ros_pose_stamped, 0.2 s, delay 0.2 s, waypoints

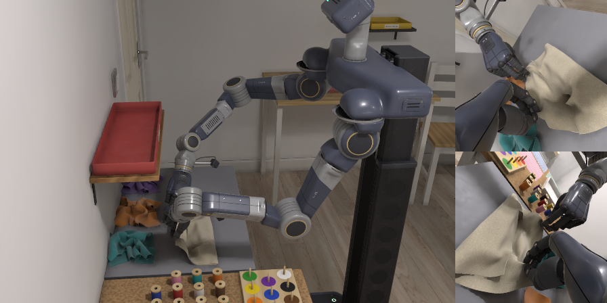R 556 -40 58, 29 4 -96, 0 100 4, 0, tips 16 43 121, 23 56 124, 6 55 123, -10 43 56, -22 42 51. L 561 103 69, 30 -3 -95, -1 100 -4, 0, tips 16 -46 122, 24 -57 125, 6 -51 123, -10 -43 56, -22 -42 51. Base. Camera 508 1289 942, -8 -89 -44, -100 9 0
right_pose: {position: {x: 0.5555, y: -0.0402, z: 0.0584}, orientation: {x: 0.002, y: 0.989, z: 0.021, w: 0.145}}
right_gripper: {position: 0.0000}
right_thumb: {thumb_x: 0.0159, thumb_y: 0.0432, thumb_z: 0.1212}
right_index: {index_x: 0.0230, index_y: 0.0561, index_z: 0.1243}
right_middle: {middle_x: 0.0060, middle_y: 0.0547, middle_z: 0.1233}
right_ring: {ring_x: -0.0100, ring_y: 0.0431, ring_z: 0.0558}
right_little: {little_x: -0.0217, little_y: 0.0419, little_z: 0.0512}
left_pose: {position: {x: 0.5608, y: 0.1026, z: 0.0689}, orientation: {x: -0.005, y: 0.988, z: -0.019, w: 0.150}}
left_gripper: {position: 0.0000}
left_thumb: {thumb_x: 0.0157, thumb_y: -0.0459, thumb_z: 0.1220}
left_index: {index_x: 0.0243, index_y: -0.0568, index_z: 0.1250}
left_middle: {middle_x: 0.0056, middle_y: -0.0511, middle_z: 0.1227}
left_ring: {ring_x: -0.0098, ring_y: -0.0429, ring_z: 0.0556}
left_little: {little_x: -0.0217, little_y: -0.0417, little_z: 0.0510}
base: {forward: 0.0000, left: 0.0000, turn_left: 0.000}

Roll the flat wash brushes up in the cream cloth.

right_pose: {position: {x: 0.5320, y: -0.0414, z: 0.0729}, orientation: {x: 0.005, y: 0.979, z: 0.020, w: 0.201}}
right_thumb: {thumb_x: 0.0171, thumb_y: 0.0549, thumb_z: 0.1161}
right_index: {index_x: 0.0220, index_y: 0.0484, index_z: 0.1213}
right_middle: {middle_x: 0.0056, middle_y: 0.0489, middle_z: 0.1204}
right_ring: {ring_x: -0.0104, ring_y: 0.0428, ring_z: 0.0557}
right_little: {little_x: -0.0211, little_y: 0.0411, little_z: 0.0518}
left_pose: {position: {x: 0.5354, y: 0.1017, z: 0.0826}, orientation: {x: -0.005, y: 0.980, z: -0.019, w: 0.200}}
left_thumb: {thumb_x: 0.0174, thumb_y: -0.0585, thumb_z: 0.1164}
left_index: {index_x: 0.0219, index_y: -0.0475, index_z: 0.1218}
left_middle: {middle_x: 0.0054, middle_y: -0.0469, middle_z: 0.1205}
left_ring: {ring_x: -0.0106, ring_y: -0.0419, ring_z: 0.0566}
left_little: {little_x: -0.0210, little_y: -0.0409, little_z: 0.0516}
base: {forward: 0.0000, left: -0.0001, turn_left: 0.000}
